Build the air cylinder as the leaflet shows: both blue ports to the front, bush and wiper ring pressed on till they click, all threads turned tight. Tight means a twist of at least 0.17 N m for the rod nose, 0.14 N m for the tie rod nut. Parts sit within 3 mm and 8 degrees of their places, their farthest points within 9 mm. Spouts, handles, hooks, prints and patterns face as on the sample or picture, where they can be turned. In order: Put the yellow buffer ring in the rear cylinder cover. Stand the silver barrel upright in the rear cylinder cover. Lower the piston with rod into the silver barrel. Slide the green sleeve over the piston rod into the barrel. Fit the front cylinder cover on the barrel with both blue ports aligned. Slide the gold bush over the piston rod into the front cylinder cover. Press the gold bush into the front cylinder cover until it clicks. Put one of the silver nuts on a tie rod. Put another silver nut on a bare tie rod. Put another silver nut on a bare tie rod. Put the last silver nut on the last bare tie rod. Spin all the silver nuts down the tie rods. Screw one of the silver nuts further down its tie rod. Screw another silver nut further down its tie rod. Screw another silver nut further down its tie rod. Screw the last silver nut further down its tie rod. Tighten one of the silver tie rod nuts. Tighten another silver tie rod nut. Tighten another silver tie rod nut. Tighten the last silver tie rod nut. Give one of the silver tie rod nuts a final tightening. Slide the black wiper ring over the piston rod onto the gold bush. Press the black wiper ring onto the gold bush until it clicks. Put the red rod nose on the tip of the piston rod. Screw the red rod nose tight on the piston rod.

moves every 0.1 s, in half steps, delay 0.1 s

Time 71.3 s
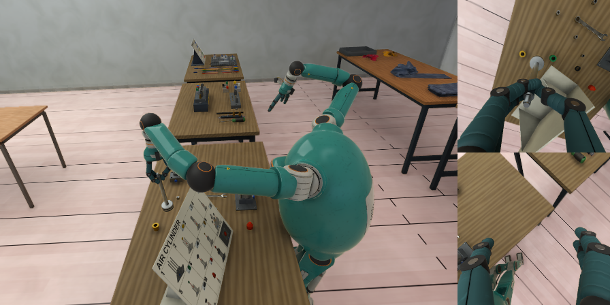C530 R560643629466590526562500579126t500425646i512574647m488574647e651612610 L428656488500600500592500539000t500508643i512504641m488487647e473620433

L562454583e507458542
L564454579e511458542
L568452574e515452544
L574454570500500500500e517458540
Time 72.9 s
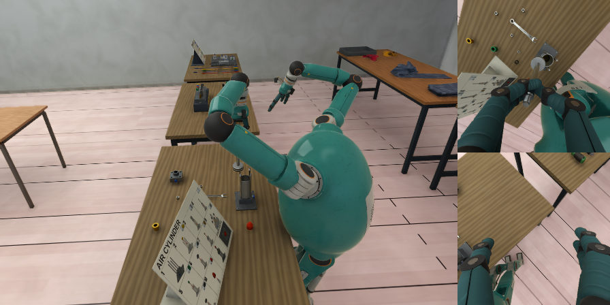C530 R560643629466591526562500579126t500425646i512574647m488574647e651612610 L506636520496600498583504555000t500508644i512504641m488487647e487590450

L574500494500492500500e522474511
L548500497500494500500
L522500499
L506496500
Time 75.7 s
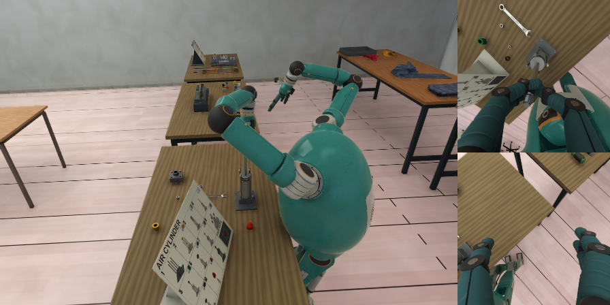C530 R560643629466590526562500579126t500425646i512574647m488574647e651612610 L512654531497599486579511560000t500509644i512505641m488487647e488593469

hold
hold
L500520500
L500538500
L498560498
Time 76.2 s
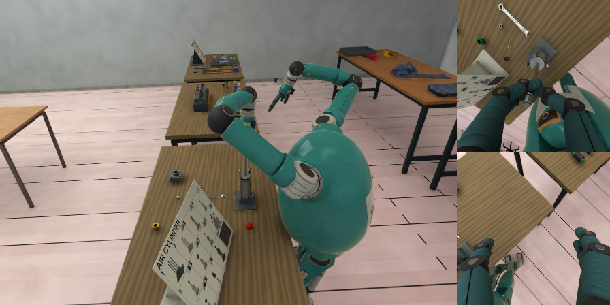C530 R560643629466591526562500579126t500425646i512574647m488574647e651612610 L512656531497599486579511560000t500509644i512505641m488488647e487594470

L498572498500500498500t500476486m500535477
L500570498e486524510
L500560498
L500546498
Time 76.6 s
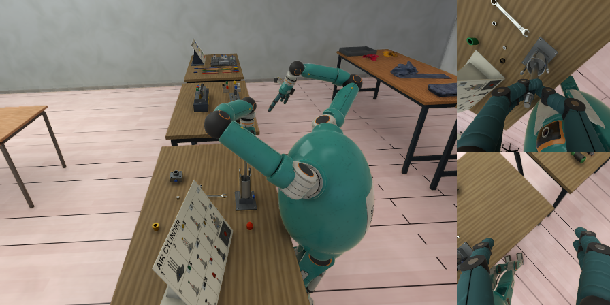C530 R560643629467591526562500579126t500425646i512574647m488574647e651612610 L512668531498599486579511560000t500509644i512505641m488488647e485598472

L500532500
L500522498
hold
Lt500472482m500527487
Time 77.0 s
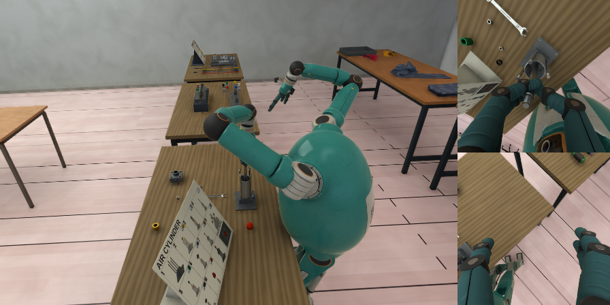C530 R560643629466590526562500579126t500425646i512574647m488574647e651612610 L512673531497599486579511560000t500508644i512505641m488489646e484601473

hold
Lt500473482
L498506500t500482489i500502497m500519491
L498500500t500501499i500486504m500502498
Lt500515503i500475506m500491500
Lt500518503i500474506m500490500
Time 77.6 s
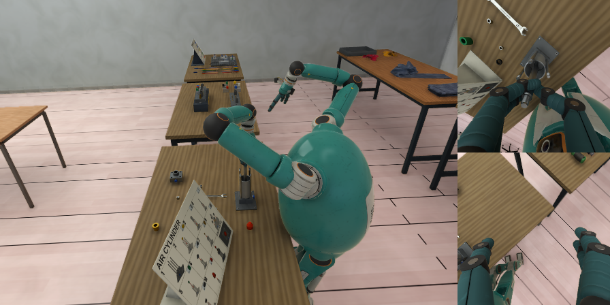C530 R560643629467591526562500579126t500425646i512574647m488574647e651612610 L512673531498599485579511560000t500507643i512502641m488486647e484601473

Lt500515503i500471506m500492500
L500500498i500475504m500497499
Lt500502500i500486501m500499499
L500496500i500501500m500501500
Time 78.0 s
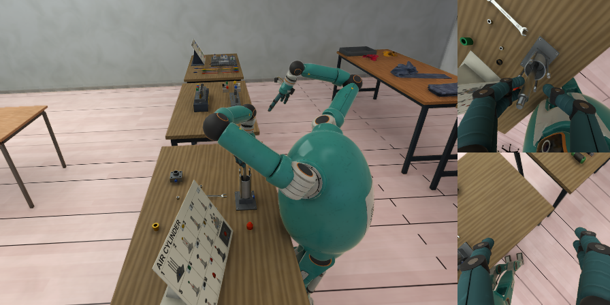C530 R560643629466590526562500579126t500425646i512574647m488574647e651612610 L512674531497599486579511560032t500524646i512474647m488475647e484601473

L500482502i500507499m500502500
L500464502
L500442500
L500430498502498502500i500502500m500502500
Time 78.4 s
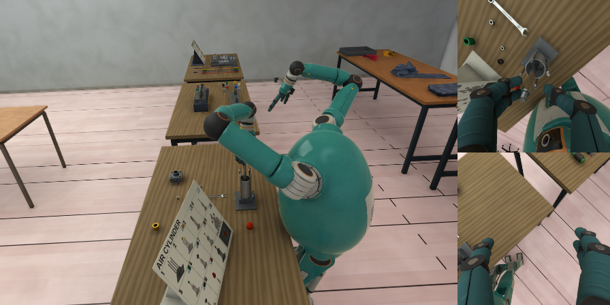C530 R560643629466590526562500579126t500425646i512574647m488574647e651612610 L512669531497599486579511560032t500524646i512475647m488476647e485599472

L496438494502496502500m500501500e516470480
L492456486504496502500
L479468466506496504500
L469478445508494506500
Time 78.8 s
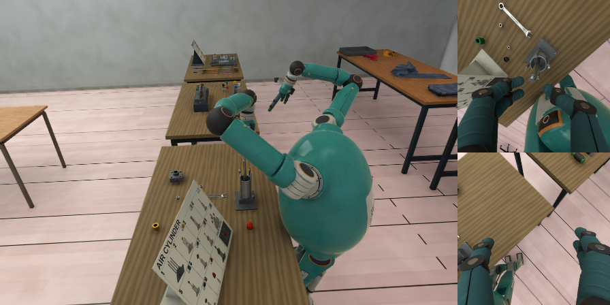C530 R560643629466590526562500579126t500425646i512574647m488574647e651612610 L511655528496599489578510562030t500524646i512477647m488477647e487593463

L460482427520488516500
L456486415533480525500e505492360
L454488409533478529500e515496350
L454490409527482527500
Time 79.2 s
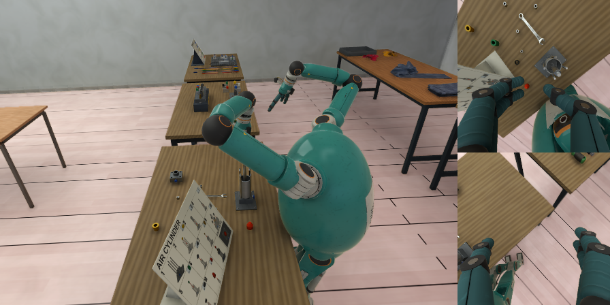C530 R560643629466591526562500579126t500425646i512574647m488574647e651612610 L503652515485599502570509570030t500524646i512477647m488477647e486592443

L452490411519484522500
L450490413512484516500
L448492413506484510500
L448492411500484506500
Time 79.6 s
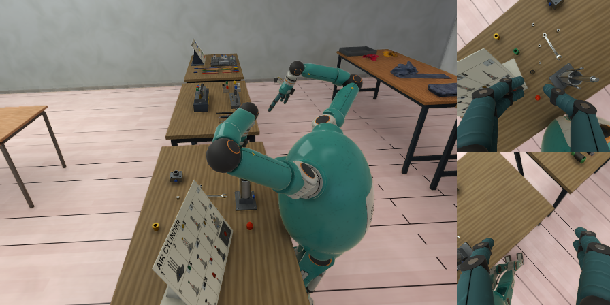C530 R560643629466591526562500579126t500425646i512574647m488574647e651612610 L490650493466593515558508581030t500524646i512477647m488477647e493600409

L450492411498484500500
L448492413498484496500
L448492415500484494500
L448490413502484496500
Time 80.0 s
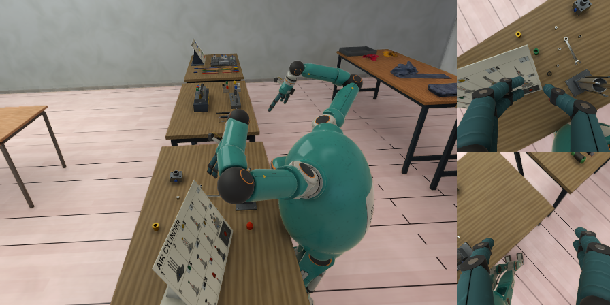C530 R560643629466590526562500579126t500425646i512574647m488574647e651612610 L480648476465593512549508587030t500524646i512477647m488477647e499608396

L450490411506486500500
L450492411508486502500
L454492417508486506500
L458494427508486508500e543538465
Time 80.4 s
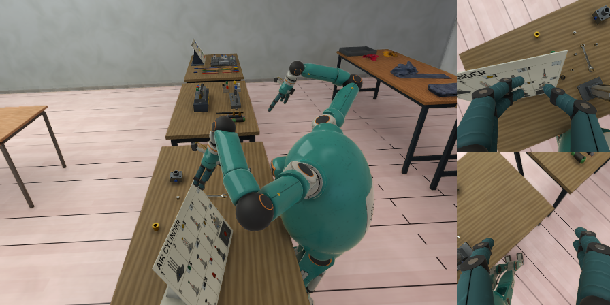C530 R560643629466590526562500579126t500425646i512574647m488574647e651612610 L469646456465593512539503592030t500524646i512477647m488477647e510617383

L467494445506490506500
L479496464502494504500
L490498482500496504500
L496500496500498502500
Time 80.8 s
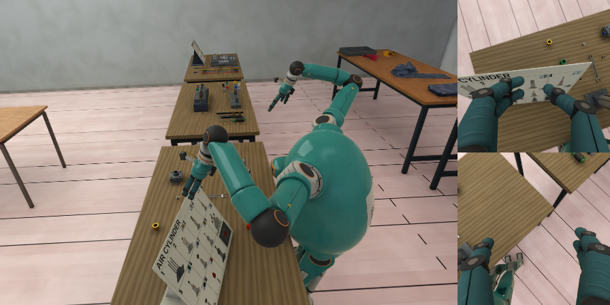C530 R560643629466590526562500579126t500425646i512574647m488574647e651612610 L462645443461591514532500595030t500524646i512477647m488477647e518623377

L500500500
hold
hold
B500499502
B500496506
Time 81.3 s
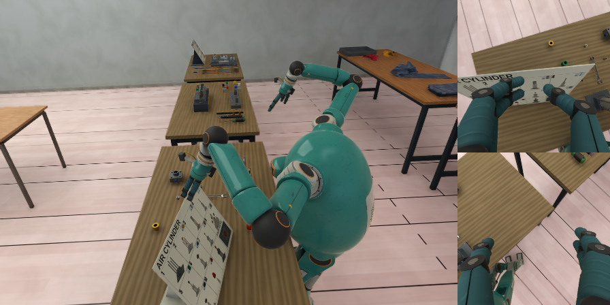C530 R560643629466591526561500579126t500425646i512574647m488574647e651612611 L461645442460591513531500595030t500524646i512477647m488477647e519624377

B499493511
B499489516
B499486521
B499483525
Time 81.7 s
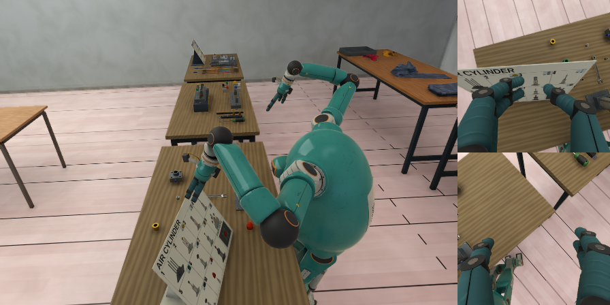C530 R557643631465590525559500581126t500425646i512574647m488574647e649612615 L465645441459591512528500596030t500524646i512477647m488477647e524624377

B498480529
B498477533
B498475536
B499472540
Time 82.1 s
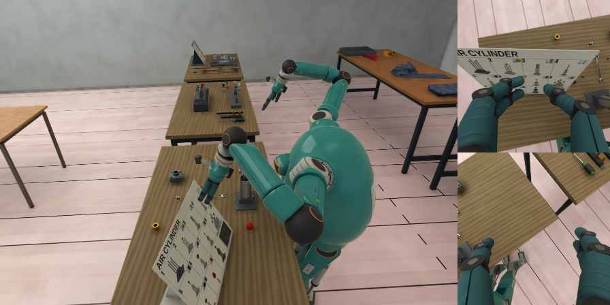C530 R549643635463591522551500586126t500425646i512574647m488574647e643612627 L476645438458591508519500598030t500524646i512477647m488477647e539624380

B499470544
B498469546
B498467548
B498465550
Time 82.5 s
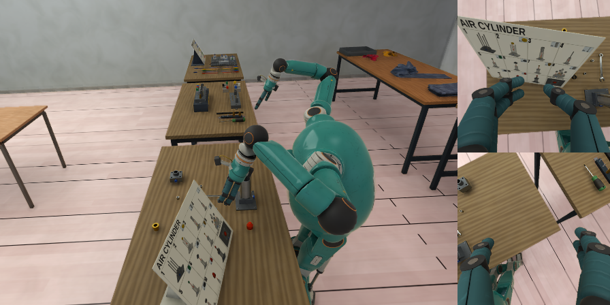C530 R536643642461591516537500593126t500425646i512574647m488574647e628612650 L494645435458591502503500600030t500524646i512477647m488477647e567624388

B498463553
B498462554
B498462556
B498462556
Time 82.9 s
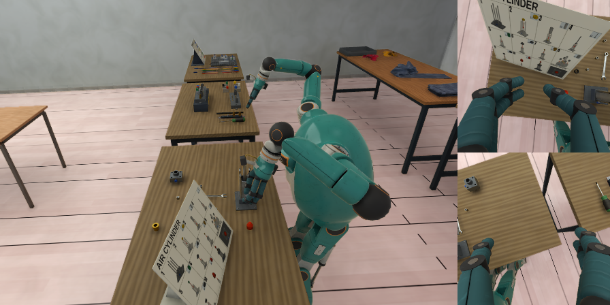C530 R520643647459591509521500598126t500425646i512574647m488574647e610612670 L513645436458591494487500599030t500524646i512477647m488477647e593624402

B498461556
B499461557
B499461556
B498462555
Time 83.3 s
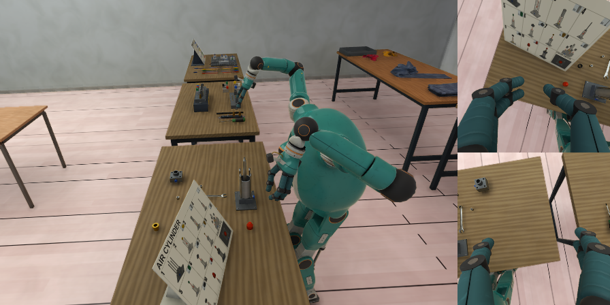C530 R506643648458591502506500600126t500425646i512574647m488574647e594612683 L531645439459590488472500596030t500524646i512477647m488477647e612624415

B498462555
B498464553
B498465551
B498467548
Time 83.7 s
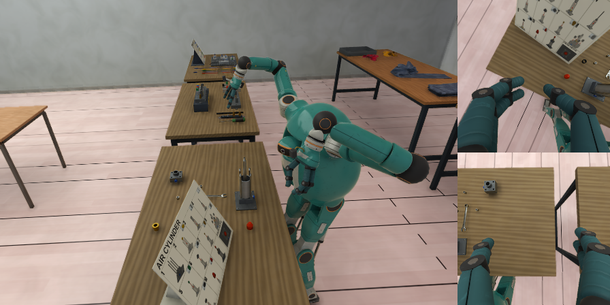C530 R490643648458591495489500599126t500425646i512574647m488574647e570612697 L549645446462591481456500590030t500524646i512477647m488477647e633624435

B498469546
B498470543
B499472539
B499475536
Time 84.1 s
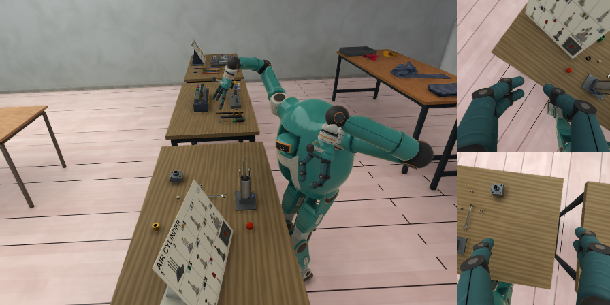C530 R477643645459591490476500597126t500425646i512574647m488574647e549612705 L563645453465591476444500583030t500524646i512477647m488477647e649624455

B499478533
B498481529
B498484524
B499486520
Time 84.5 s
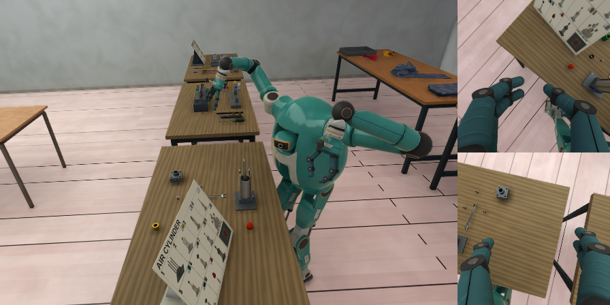C530 R467643642460591486466500594126t500425646i512574647m488574647e533612709 L572645460467591473437500577030t500524646i512477647m488477647e658624471

B499489516
B499492511
B500495506
hold
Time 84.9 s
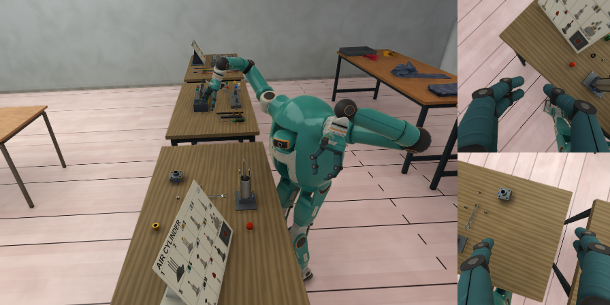C530 R463643641461591484462500593126t500425646i512574647m488574647e525612711 L576645463468591472433500574030t500524646i512477647m488477647e661624479

hold
R497506483500496500500t500501500i500499500m500499500
R495514465499492503500t500510500i500490500m500490500
R491526442499488505500t500512500i500488500m500488500
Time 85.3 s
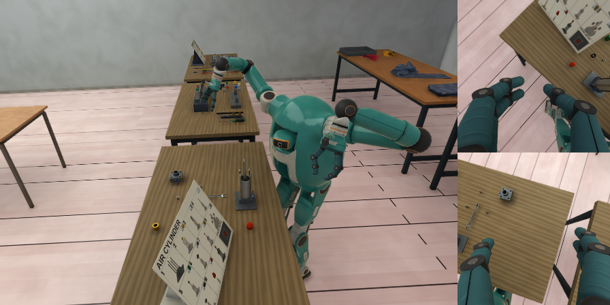C530 R463644638461590483460500592126t500426646i512573647m488573647e523612710 L576645463468591472433500574030t500524646i512477647m488477647e661624479

R487534421497484507500t500511500i500489500m500489500
R487540405497482507500t500508499i500490499m500490499
R487540401498480508500t500506500i500489500m500489500
R486540399498478508500t500506500i500489500m500489500
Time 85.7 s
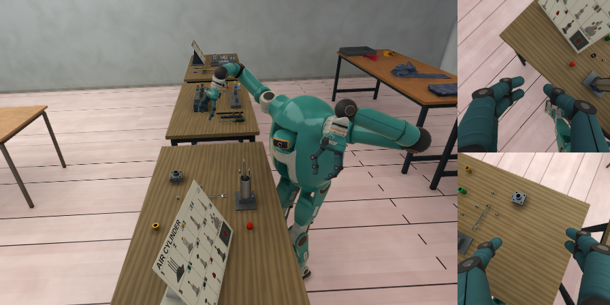C530 R460653618459588476448499585098t500441646i512556647m488556647e504618702 L576645463469591472433500574030t500524646i512477647m488477647e661624479

R484542400496480509500t500506500i500488500m500488500
R484542400496480509500t500507500i500489500m500489500
R487542401497480507500t500508500i500489500m500489500e431540432
R486540399497480507500t500508500i500488500m500488500e439538429
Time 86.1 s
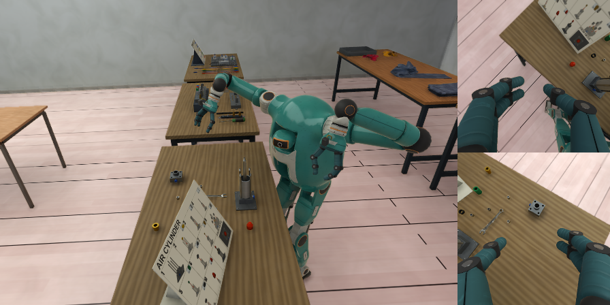C530 R457661598458585469437497578080t500447646i512544647m488544647e490625691 L576645463469591472433500574030t500524646i512477647m488477647e661624479

R486540399496478509500t500509500i500495500m500495500
R486542399496478509500t500509500i500495500m500495500
R485542402498480508500t500509500i500496500m500496500
R485542402498480508500i500499500m500499500
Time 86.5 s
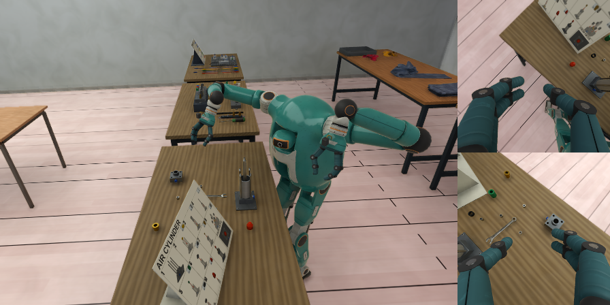C530 R454670576459582461426495567061t500458646i512536647m488536647e478634675 L576645463469591472433500574030t500524646i512477647m488477647e661624479

R486542399496480509500t500508499i500492499m500492499
R485542402496480509500t500503500i500499500m500499500
R485540402495478508500t500507499i500494499m500494499
R485540402495478508500t500501500i500502500m500502500
